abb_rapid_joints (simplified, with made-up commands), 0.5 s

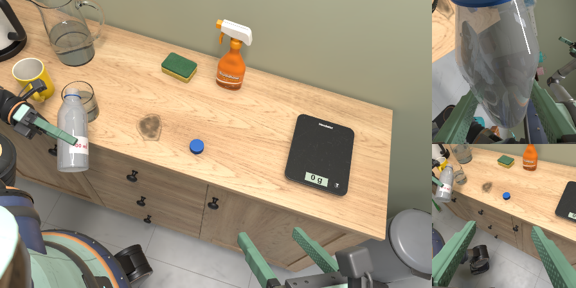R joints 72 38 -35 112 -76 86 6, 398 -55 324, 9 76 -64, 93 -30 -22, 80. L joints 65 125 -129 110 7 72 -72, 167 360 97, 60 -79 -15, -6 -23 97, 64. Torso joints 299. Camera 239 -94 804, 28 39 -88, 89 -46 8
T_ROB_R: MoveAbsJ [72.2,38.2,-35.2,111.8,-76.0,86.5,6.1], v10, fine, tool0;
T_ROB_R: g_MoveTo 80.0;
T_ROB_L: MoveAbsJ [65.4,125.3,-128.8,110.3,6.7,71.9,-71.5], v10, fine, tool0;
T_ROB_L: g_MoveTo 64.3;
Set_torso [298.9];

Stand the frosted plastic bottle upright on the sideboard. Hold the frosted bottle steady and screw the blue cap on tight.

T_ROB_L: g_MoveTo 59.9;
